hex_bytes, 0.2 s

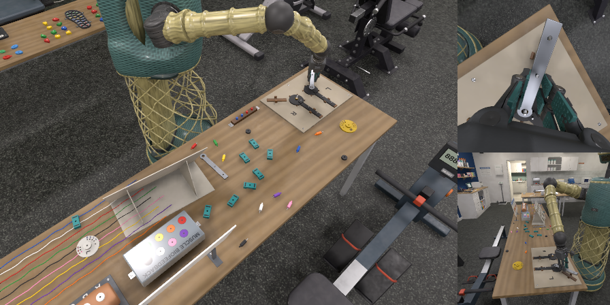R 486 1167 1452, 4 97 23, 99 0 -15, 23. Base. Camera 1232, 0 79 61, 100 0 0

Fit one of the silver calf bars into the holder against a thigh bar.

7F6802822800800800FF7800800800
